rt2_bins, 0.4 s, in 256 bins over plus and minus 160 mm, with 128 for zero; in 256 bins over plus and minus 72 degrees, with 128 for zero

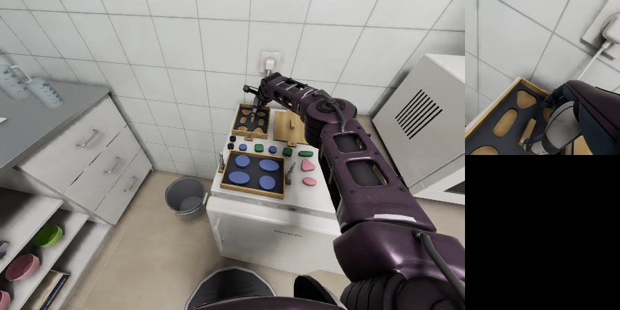R 734 -214 70, 9 23 -97, 93 -36 0, 35, tips 13 7 105, 13 72 106, 5 37 63, -8 34 56, -18 33 50. Base. Camera 128 -15 510, 63 -11 -77, -17 -99 0

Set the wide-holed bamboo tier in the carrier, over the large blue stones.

0 128 128 121 128 128 128 145 128 128 128 128 128 128 128 128 128 128 128 128 128 128 128 128 128 128
